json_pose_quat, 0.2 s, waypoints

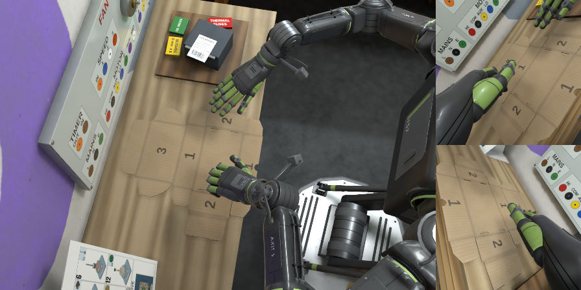R 486 -121 885, 5 7 -100, 61 79 9, 28, tips 55 104 75, 26 140 101, 4 153 102, -18 145 98, -39 120 89. L 431 157 930, 3 -2 -100, -95 32 -3, 0, tips 64 -95 80, 23 -80 105, 5 -84 111, -13 -78 106, -32 -69 91. Base. Camera 378 484 1973, 12 -38 -92, -95 -31 1
{"right": {"position": [0.486, -0.121, 0.885], "rotation": [0.014, 0.323, 0.946, 0.040], "gripper": 0.028, "thumb": [0.055, 0.104, 0.075], "index": [0.026, 0.140, 0.101], "middle": [0.004, 0.153, 0.102], "ring": [-0.018, 0.145, 0.098], "little": [-0.039, 0.120, 0.089]}, "left": {"position": [0.431, 0.157, 0.930], "rotation": [0.005, -0.584, 0.812, -0.015], "gripper": 0.000, "thumb": [0.064, -0.095, 0.080], "index": [0.023, -0.080, 0.105], "middle": [0.005, -0.084, 0.111], "ring": [-0.013, -0.078, 0.106], "little": [-0.032, -0.069, 0.091]}, "base": [0.000, 0.000, 0.000]}

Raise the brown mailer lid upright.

{"right": {"position": [0.470, -0.136, 0.843], "rotation": [0.018, 0.323, 0.945, 0.039], "thumb": [0.057, 0.104, 0.075], "index": [0.027, 0.144, 0.097], "middle": [0.004, 0.153, 0.103], "little": [-0.040, 0.122, 0.085]}, "left": {"position": [0.452, 0.177, 0.872], "rotation": [0.011, -0.493, 0.869, -0.032], "index": [0.023, -0.081, 0.106], "ring": [-0.013, -0.079, 0.106], "little": [-0.032, -0.070, 0.092]}}
